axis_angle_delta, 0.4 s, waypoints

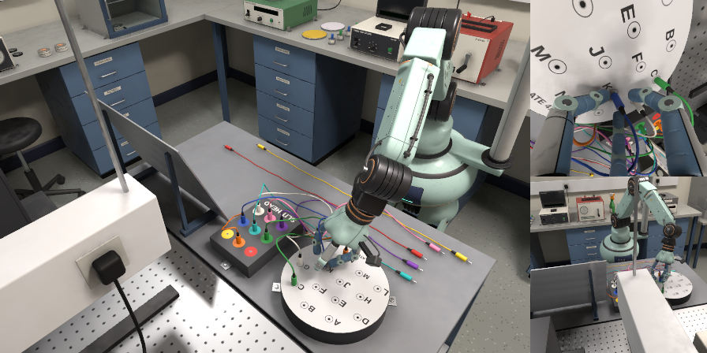R 574 79 71, 28 -28 -92, 59 -70 40, 32, tips 0 -23 146, 21 12 146, -22 13 147. Base. Camera 1043 399 766, -53 -57 -63, -70 71 -4

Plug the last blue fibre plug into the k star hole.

position: 0.3 0.0 0.2; rotation: 0.62 0.78 0.06 8.9; gripper: 3.0; thumb: 0.0 0.0 0.1; index: -0.1 -0.1 0.0; middle: 0.2 -0.1 0.0
base: 0.0 0.0 0.0
